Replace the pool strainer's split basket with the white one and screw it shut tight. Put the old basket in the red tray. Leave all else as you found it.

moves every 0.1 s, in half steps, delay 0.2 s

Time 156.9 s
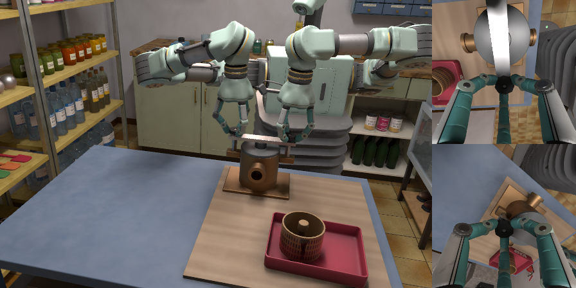C526 R516597472504600500594496467026t500480645i519510645m482512645e458565502 L553597465496600501495499600026t500521647i517489646m482489646e625537472

R501494499503604497500 L504496504496604501500i468524472
R501494499501560499500
Lt500469482i470523475m532523475
Lt500469481i469523474m533523474
Lt500467480i468524472m534524472
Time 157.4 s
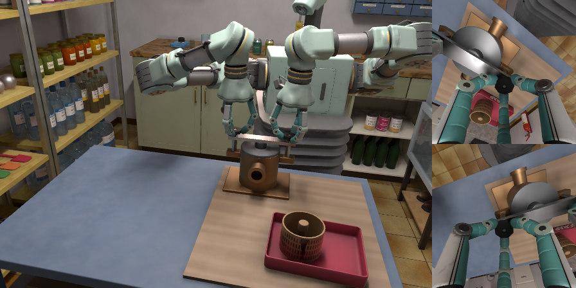C526 R516597472505600500548498412026t500479645i519510645m482511645e458569500 L552597465496600501563502577026t500521647i517489646m482489646e625536472

Ri465484475m531478475
R503498503500500500500
hold
L503496503
hold
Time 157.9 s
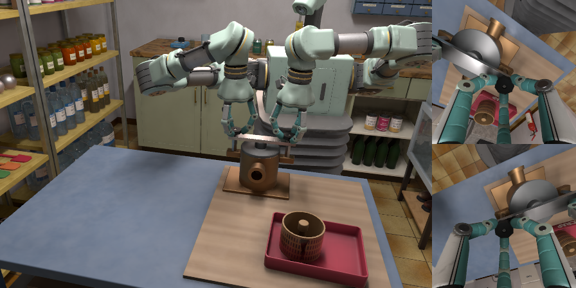C526 R516597472505600500545498411026t500479645i518511645m482511645e458569500 L552597465496600501566502575026t500521647i517489646m482489646e625536472

R503498503500500500500
hold
hold
hold
R501496499499496501500t500520490i475487485m524484484 Lt500476487i476517483m525518483
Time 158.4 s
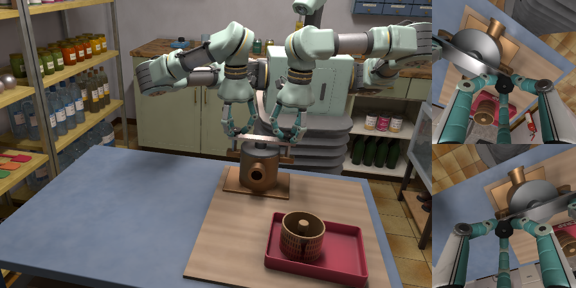C526 R516597472505600500545498411026t500480645i518511645m481511645e458569500 L552597465496600501565502576026t500521647i517489646m482489646e625536472

R500494497497492500500t500506498i492496497m508495497 L503496503499494501500t500493497i492506496m508506496
R500494497497478500500t500499500i501500500m499500500 L503496503501480501500t500501500i501500500m499500500
R500494497497458500500t500498500i502501500m498501500 L503496503501460501500t500502500i501499500m499499500
R501496499496424501500t500498499i502502499m497502499 L503498503503424500500t500503500i502499500m498499500
R503496500494390500500t500497499i502502499m497502500 L503498503504390499500t500504500i503499500m497499500
R501496501493366501500t500492500i507505500m494504501 L503498503506366500500t500509500i509496500m491496500
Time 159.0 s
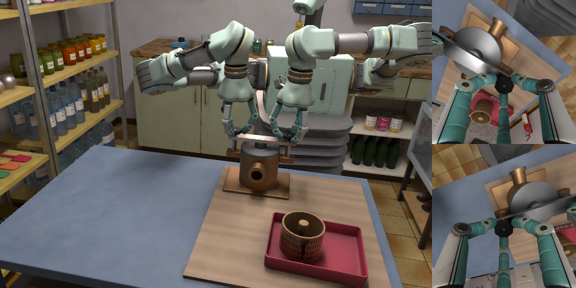C526 R516596472504600500556497417032t500476646i521512646m480512645e458568501 L553596465496600501555502583031t500524647i520488647m479487647e625536472

R503496503493354501500t500491500i507504501m494503501 L503498503506356500500i508496500m490496500
R503496503493352501500t500495501m495503501 L503498503506352500500m495498500
R503498503493350501500i502501501 L504498502506352500500
R503498503493350501500 L503496500506350500500
R503498503493350501500 L501496501506350500500
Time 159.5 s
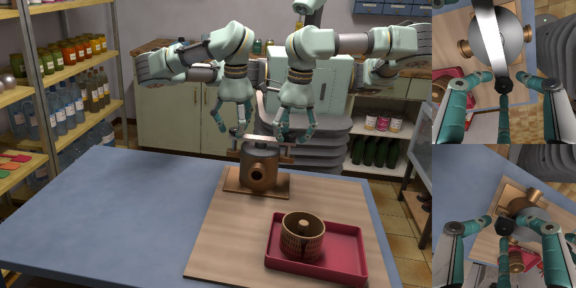C526 R516596472504600499598496483049t500467646i528517646m473515646e457564503 L553597465496600501479498598050t500533647i528484647m471483647e625536472

R503496503493352501500 L501496501507350499500
R503496503493352501500 L503498503507350499500
R501496501493352501500 L503498503507350499500
R501498501493350501500 L503498503504350499500
R501498501493350501500 L503498503504350499500
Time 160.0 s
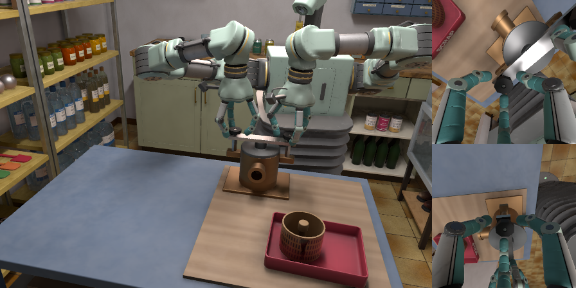C526 R516596472505600499567498575050t500467647i529517647m472516646e456559505 L553596465495600501406495534050t500533647i528484647m471483647e625537472

R503498503493350501500 L503498503506352500500e497512494
R503496503493352501500 L503498503506352500500
R503496503493352501500 L503498503507350499500
R503496503493350501500 L503498503507350499500
R503496503493350501500 L501498501507350499500
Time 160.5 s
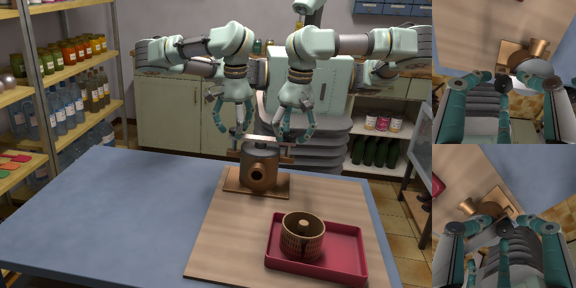C526 R516596472505600499463502593050t500467647i529517647m472516646e456555508 L553597465495600501428497431050t500533647i528484647m471483647e625538471

R503498503493350501500 L501498501506350500500
R503498503493350501500 L503498503506350500500
R501498501493350501500 L503496503506350500500
R503496503493350501500 L503496503507352499500
R501496501493352501500 L501496501507352499500e496516493
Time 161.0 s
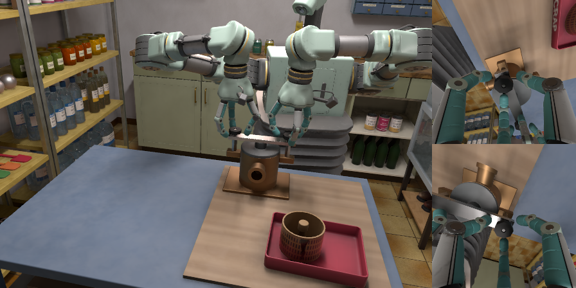C526 R516596472505600499404505527050t500467647i529517647m472516646e456553509 L552597465495600501511501401050t500533647i528484647m471483647e625539471

R501496501493352501500 L501498501507352499500
R501498501493352501500 L503498503506350500500
R503498503493350501500 L503498503507350499500
R503498503493350501500 L503498503506350500500
R503498503493358501500 L503498503507358499500
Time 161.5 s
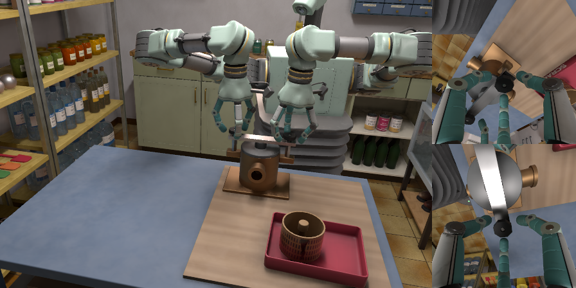C526 R516596472505600499426503433050t500467647i529517647m472516646e456550510 L552596465495600501590505456050t500533647i528484647m471483647e625541470

R503496503496396501500 L503498503504396499500
R503496503499440501500 L503498503503440500500
L501498501500476500500
hold
hold
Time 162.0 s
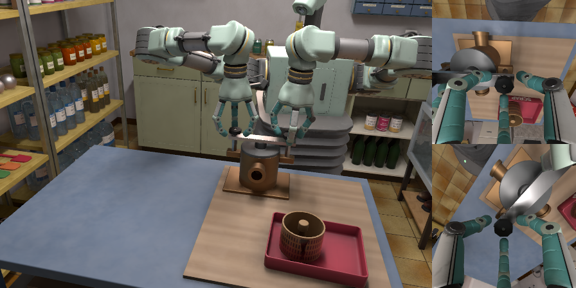C526 R516596472505600499501499400050t500467647i529517647m472516646e456549511 L553596465495600501592504538050t500533647i528484647m471483647e625543469

hold
R503498500500504500500t500509500i493495500m507496500 L503496503500504500500t500490500i493504500m508504500
R503498500500508500500t500512500i490494500m510494500 L503496503500510500500t500487500i490506500m511506500
R503498500500514500500t500513500i489494500m510494500 L503496503500514500500t500487500i490506500m511506500
R503496503500518500500t500503500i495497500m505497500 L503498503500518500500t500496500i491505500m509506500
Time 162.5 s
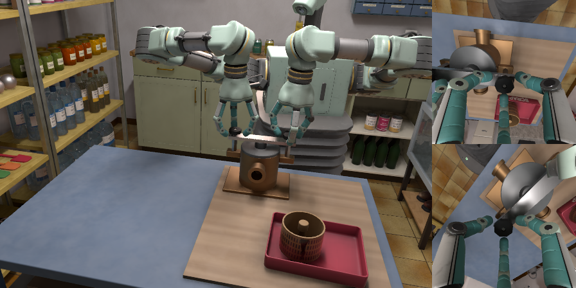C526 R516596472504600500503500400042t500472647i525515647m475515646e457548511 L552596465495600501592504540041t500528647i525485647m475485647e625543469

R501498501500530500500t500509495i491495494m508495495 L501498501499528501500t500491495i491505495m510506494
R501498501500546500500t500520488i477486484m522487485 L501498501497544500500t500480489i479512486m524514484
R503498500503578500500t500527485i470483478m528484479 L503498503496578501500t500478488i477513484m526515482
R503494500503608500500t500523488i474486483m523486484 L503496503496610501500t500478488i477513485
R503494500504632499500t500525487i471485481m526484482 L503496503496632501500i477514485
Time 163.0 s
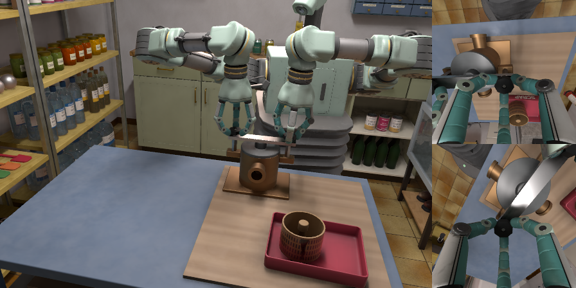C526 R516597472504600500484500401027t500477646i519510645m482510645e456549510 L553597465496600501597504523027t500522646i518489646m480489646e625543469

R503494500504642499500t500527484i468484477m529482478 L503494503493642501500
R503494500504646499500t500529483i468483476m531482476 L501494501493646501500t500476487i474516482m529516480
R503494500504648499500 L501494501493648501500t500473484i471518478m532518476
R503494500504648499500e500508494 L501494501493648501500t500470482i469520475m535519473
R503492500506648497500m531481476 L503494503494648503500
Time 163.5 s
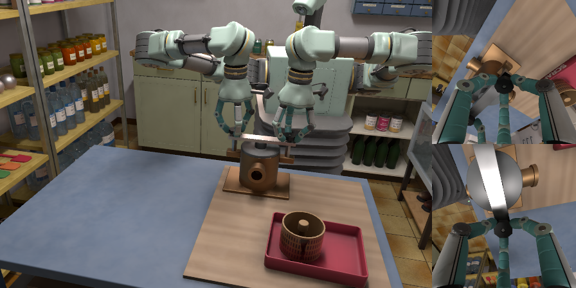C526 R516597472504600500414503449026t500478646i518509645m482510645e456551509 L553597465496600501579504439027t500521646i518489645m480489646e625541470

R503492500506648497500 L503494503494648503500
R503492500506648497500 L503494503494648503500
R503492500506648500500 L501494504493648501500
R503492500506648500500 L501494504493648501500
R504492499506648500500 L501494504493648501500
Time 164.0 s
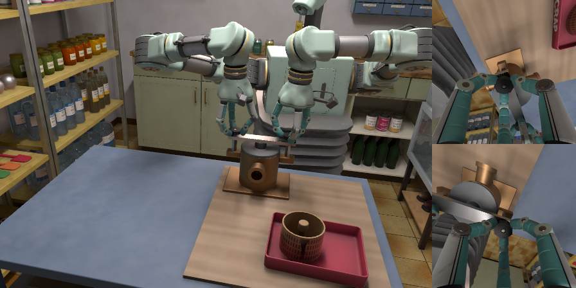C526 R516597472504600500411504545026t500478645i517510644m481510645e456553508 L553597465496600501491501400026t500521646i518490645m481489646e625539471

R504492499504650499500 L503494503494648503500
R504492499504650499500i469482478m533480475 L503494503494648503500
R503492500504648499500t500526485m533480474 L503494503494648503500
R504492499504648499500 L503494503494648503500
R504492499504648499500 L503494503494648503500
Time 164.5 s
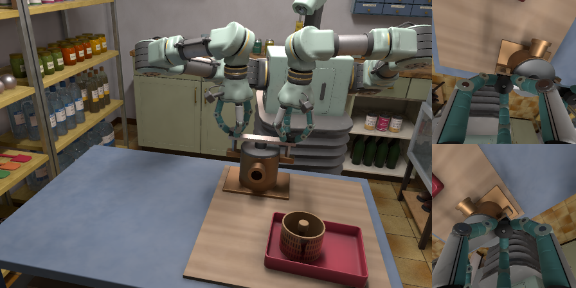C526 R516597472504600500491501600026t500479645i517511644m481511645e456556507 L553597465496600501411497454026t500521646i518490645m481490646e625537472

R504492499504648499500 L503494503494648503500
R504492499504648499500 L503492503494648503500
R504492499504648499500 L501492501494648503500
R504492499504648499500i468482476m532479474 L501492501494648503500
R504492499504648499500 L501492501494648503500
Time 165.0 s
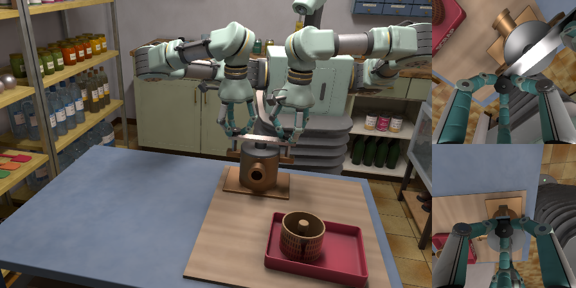C526 R516597472504600500578497562026t500479645i518511645m482512645e457560505 L553597465496600501414496550026t500521646i519490645m481489645e625536472

R503492500504648499500 L503492503494648503500
R501492499504648499500 L503492503494648503500
R501492499504648499500 L503492503494648503500
R501492499504648499500 L503492503496648501500
R501492499504642499500 L501492504494640500500
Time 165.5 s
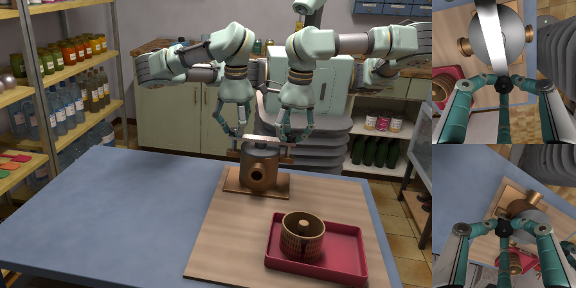C526 R516597472504600500595496468026t500479645i518511645m482511645e457565502 L553597465496600501496499600026t500521646i519490645m481490645e625536472

R501492499501604499500 L501492504496602501500
R501492499500562500500 L501492504497560500500
L503492503499524501500
Ri467484476
hold
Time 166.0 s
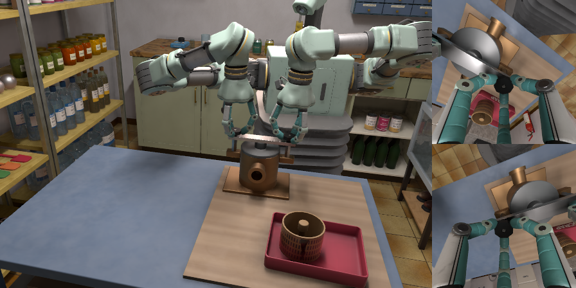C526 R516597472504600500547498412026t500478645i518510645m482511645e458569500 L553597465496600501565502576026t500521646i519490645m481489645e625535473

hold
R503498503500500500500
hold
hold
hold
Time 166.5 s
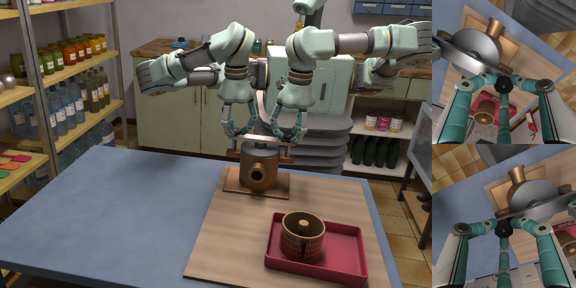C526 R516597472504600500545498411026t500479645i518510645m482511645e458569500 L553597465496600501566502575026t500521646i519490645m481489645e625535473

R500494500499496499500t500524487i470485479m529480478 L501492504500498500500t500474485i470518478m532516478
R501490499497492500500t500511495i485493492m514490492 L501492504500492500500t500487494i485509492m516508492
R500490497497478500500t500499500i500500501m500500501 L501492504501478501500t500501500i500500501m500500501
R501492499497460500500t500499500i501501500m499501500 L501492504501460501500t500502500i501499500m499500500
R500494500494424500500t500499500i502501500m498502500 L501494501503424500500t500502500i502499500m498500500
R501494501494390500500t500498499i502502499m497502499 L501496501504392499500t500503500i503499499m498499499
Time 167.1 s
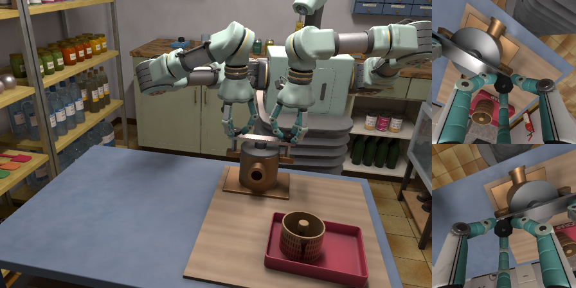C526 R516597472504600499551498414030t500476646i520511646m481511646e458569500 L553597465496600501561502579030t500523646i520489646m480488647e625535473

R501494501493366501500t500494500i506505500m494504501 L501498501507366499500t500509500i507496500m493497499
R501496501494354503500t500492500i507505500m493504501 L503500503506356500500t500509500
R504498502494352503500t500495501i505503501 L504500502506352500500t500505500i505496501m495497501
R503498503493350501500 L504498502506352500500
R503496503493350501500m498501500 L503498503506350500500
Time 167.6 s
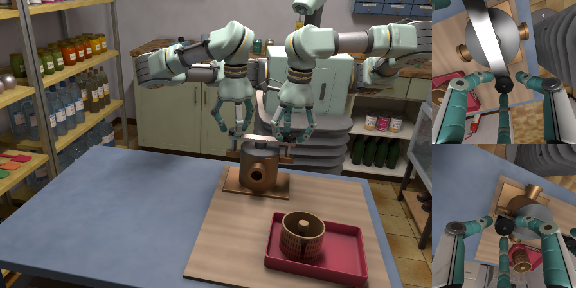C526 R516596471504600499596496473046t500468646i527516646m474515646e457565502 L552596465496600501489499599046t500532646i527485646m473485646e625535473

R503496503493352501500i501500500 L503498503507350499500
R503496503493352501500 L503498503507350499500
R503498503494352503500 L503498503507350499500
R503498503493350501500 L503498503506350500500
R501498501493350501500 L503498503504350499500
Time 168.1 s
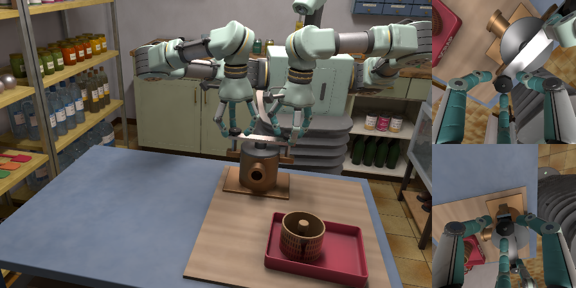C526 R516596471504600499574497567050t500467646i528516647m472517646e457560505 L553596465496600501410495544049t500533646i528484647m472484647e625535473

R503496503493350501500 L503496503504352499500
R501496501493350501500 L503496503507352499500
R503496503494352503500 L501496501507350499500
R503496503493352501500 L501498501507350499500
R503498503493350501500 L501498501506350500500
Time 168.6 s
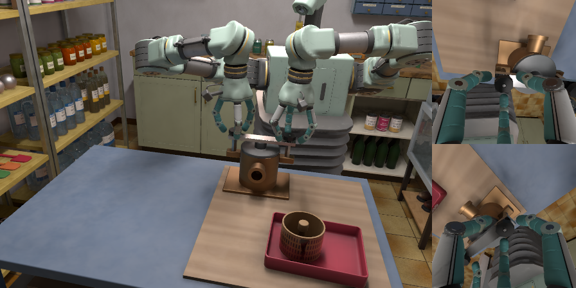C526 R516596471505600499482502598050t500467646i529516646m472517646e456556507 L553596465496600501415497447049t500533646i528484647m472484647e625535473

R503498503493350501500 L503498503504350499500
R503498503493350501500 L503498503504350499500
R503496503493350501500 L503498503507350499500e497510494
R501496501493350501500 L503498503507352499500
R501496501493350501500 L503498503506352500500
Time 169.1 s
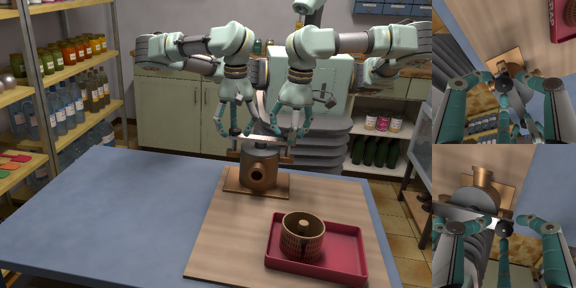C526 R516596471504600499407504536050t500467646i529516646m472517646e456553508 L553596465496600500501501400049t500533646i528484647m472484647e625536473

R501498501493352501500 L503496503506352500500
R503498503493352501500 L503496503506350500500
R503498503493352501500 L503496503506350500500
R503496503494350503500 L503498503507350499500
R503496500493350501500 L501498501507350499500
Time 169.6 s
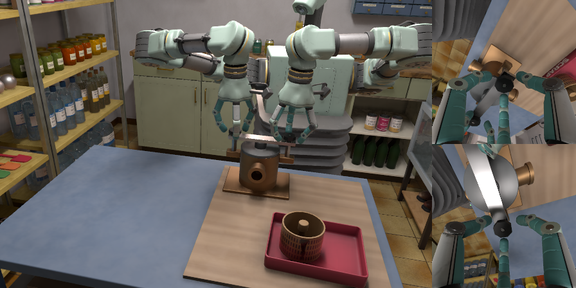C526 R516596471505600499420503440050t500467646i529516646m472517646e456551510 L553596465495600501585504447049t500533646i528484647m472484647e625537472

R503496500493358501500 L501498501507358499500
R503498503496396501500 L501498501504396499500
R503496503497440500500 L503498503501440499500
R503498503499476501500 L503498503500476500500
hold
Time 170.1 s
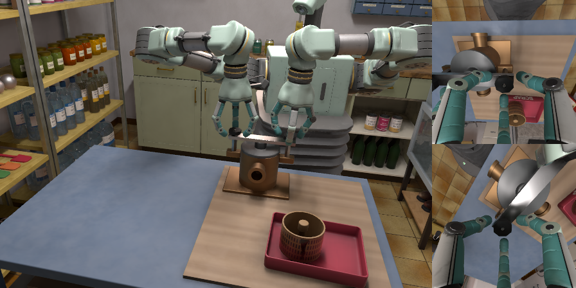C526 R516596471505600499498499400050t500467646i529516646m472517646e456548511 L552596465496600501594504535049t500533646i528484647m472484647e625537472

hold
hold
R503496503500504500500t500508500i493496500m506496500 L503498503500504500500t500492500i493504500m508505500
R501496504500510500500t500512500i490494500m509494500 L503498503500510500500t500488500i490506500m511506500
R501496504500514500500t500512500i490494500m509494500 L503498503500514500500t500488500i489506500m511506500
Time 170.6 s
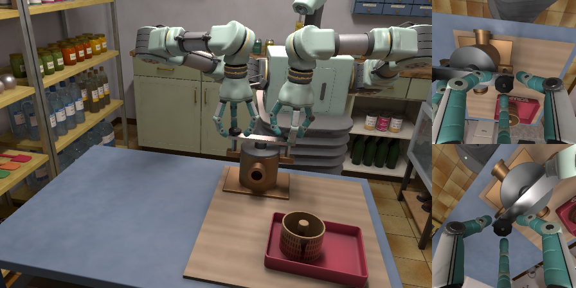C526 R516596471504600499504499400049t500468647i528516646m472516646e457548511 L553596465496600501591504541048t500532646i528484647m472484647e625537472

R503498503500518500500t500501500i490495500m510494500 L503496503499518501500t500497499i496503498m505503498
R503498500500528500500t500507497i493496496m506497497 L501496501499528501500t500489494i486508492m516509491
R503498500503544500500t500519490i479488486m519489487 L501498501499544501500t500477487i473516481m529517479
R501498501504578499500t500524488i475486483m524487484 L501496501497578500500t500471482i466520473m536521471
R501496501504610499500t500524488i474487483m524486484 L503496503496610501500t500476487i472516481m530517479
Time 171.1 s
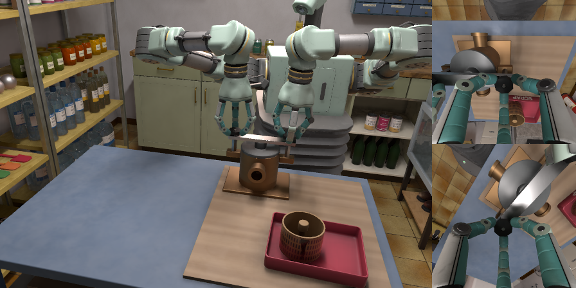C526 R516596471504600499492499400029t500476647i519510646m481510646e456548511 L553597465496600501595504530028t500523646i519489646m481489646e625537472

R501496501504634499500t500526486i472486480m527484481 L503494503493632501500t500481491i476512486m525515484
R501496501506642500500t500528484i468484477m530482478 L501494501493642501500
R501494501506646500500t500529483i467483475m531481476 L501494501493646501500t500478488i472513482m528518480
R501494501507648499500 L501494501493648501500t500475486i469515479m531520476
R501494501506648497500i468484476 L501494501494648503500t500472484i466516476m534521473
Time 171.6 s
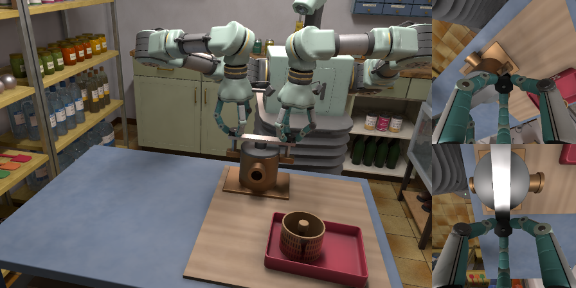C526 R516597472504600499425503434026t500478646i518509645m482510645e456550510 L553597465496600501589504455026t500522645i519491645m481489646e625537472

R501494501506648497500e502508496 L501494501494648503500
R504494502504648499500 L501494501494648503500
R504494502506648500500 L501494504493648501500
R504494502506648500500 L501494504493648501500
R504494502506648497500 L501494504493648501500
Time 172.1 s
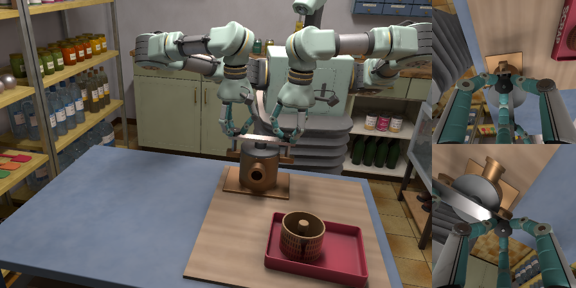C526 R516597472504600499407504537026t500478646i517510644m481511645e456553509 L553597465496600501501501400026t500521645i518491645m481489646e625536472

R504494502506648497500 L501494504494648503500
R504494502506648497500i469483477m533480475 L501494504494648503500
R504494502507646499500 L501494504494648503500
R504494502506646500500 L503494506494648503500i466515476m534522473
R504494502504648499500 L503494506494648503500
